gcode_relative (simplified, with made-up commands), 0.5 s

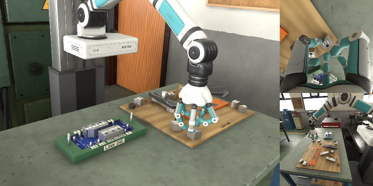R 725 -37 55, 0 0 -100, -3 -100 0, 34, tips 0 -33 146, 26 -8 108, 13 18 147, -12 16 147, -25 -9 108. Base. Camera 1150 -684 457, -68 64 -36, 67 74 6

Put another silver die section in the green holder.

G91 G1 X-0.7 Y0.0 Z-17.8 A0.0 B0.0 C0.0 S34.5
